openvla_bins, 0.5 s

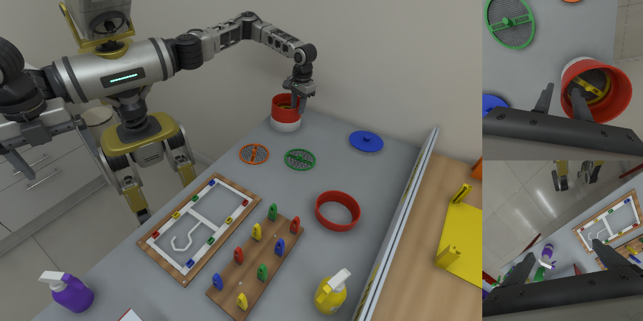R -364 1 531, 3 71 70, 85 -38 35, 110. L 219 -203 1010, 3 71 70, -52 -59 62, 35. Base. Camera 675, -3 -71 -70

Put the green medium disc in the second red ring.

128 128 128 128 128 128 255 126 149 83 128 128 128 80 128 128 128
